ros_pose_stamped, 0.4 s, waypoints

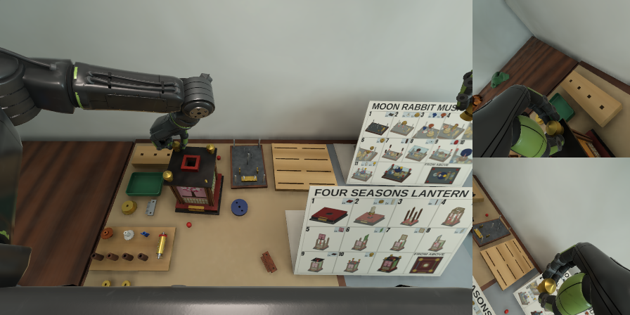R 352 -395 455, 0 0 -100, 92 40 0, 18, tips 15 28 125, 24 61 125, 6 61 126, -10 43 56, -22 42 51. L 464 175 216, -1 -1 -100, -22 -98 1, 20, tips 15 -28 124, 24 -63 126, 6 -63 125, -10 -40 66, -21 -39 60. Base. Head 0 55. Camera 95 -2 680, 57 0 -82, 0 -100 0
right_pose: {position: {x: 0.3523, y: -0.3952, z: 0.4552}, orientation: {x: 0.546, y: 0.838, z: 0.001, w: 0.000}}
right_gripper: {position: 0.0184}
right_thumb: {thumb_x: 0.0148, thumb_y: 0.0277, thumb_z: 0.1246}
right_index: {index_x: 0.0235, index_y: 0.0612, index_z: 0.1254}
right_middle: {middle_x: 0.0058, middle_y: 0.0611, middle_z: 0.1257}
right_ring: {ring_x: -0.0100, ring_y: 0.0430, ring_z: 0.0559}
right_little: {little_x: -0.0217, little_y: 0.0417, little_z: 0.0511}
left_pose: {position: {x: 0.4636, y: 0.1748, z: 0.2159}, orientation: {x: 0.994, y: -0.110, z: -0.003, w: 0.004}}
left_gripper: {position: 0.0202}
left_thumb: {thumb_x: 0.0152, thumb_y: -0.0278, thumb_z: 0.1243}
left_index: {index_x: 0.0238, index_y: -0.0626, index_z: 0.1255}
left_middle: {middle_x: 0.0061, middle_y: -0.0634, middle_z: 0.1255}
left_ring: {ring_x: -0.0100, ring_y: -0.0403, ring_z: 0.0665}
left_little: {little_x: -0.0214, little_y: -0.0393, little_z: 0.0600}
base: {forward: 0.0000, left: 0.0000, turn_left: 0.000}
head: {pan: 0.001, tilt: 0.960}

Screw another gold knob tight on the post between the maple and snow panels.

right_pose: {position: {x: 0.3523, y: -0.3954, z: 0.4553}, orientation: {x: 0.546, y: 0.837, z: 0.001, w: 0.000}}
right_gripper: {position: 0.0033}
right_thumb: {thumb_x: 0.0151, thumb_y: 0.0358, thumb_z: 0.1226}
right_index: {index_x: 0.0227, index_y: 0.0567, index_z: 0.1242}
right_middle: {middle_x: 0.0058, middle_y: 0.0578, middle_z: 0.1245}
right_ring: {ring_x: -0.0101, ring_y: 0.0433, ring_z: 0.0557}
right_little: {little_x: -0.0210, little_y: 0.0408, little_z: 0.0519}
left_pose: {position: {x: 0.4638, y: 0.1747, z: 0.2160}, orientation: {x: 0.987, y: -0.159, z: -0.004, w: 0.003}}
left_gripper: {position: 0.0038}
left_thumb: {thumb_x: 0.0162, thumb_y: -0.0365, thumb_z: 0.1225}
left_index: {index_x: 0.0236, index_y: -0.0602, index_z: 0.1253}
left_middle: {middle_x: 0.0061, middle_y: -0.0599, middle_z: 0.1237}
left_ring: {ring_x: -0.0100, ring_y: -0.0403, ring_z: 0.0635}
left_little: {little_x: -0.0210, little_y: -0.0393, little_z: 0.0569}
base: {forward: 0.0001, left: 0.0000, turn_left: 0.000}
head: {pan: -0.002, tilt: 0.958}
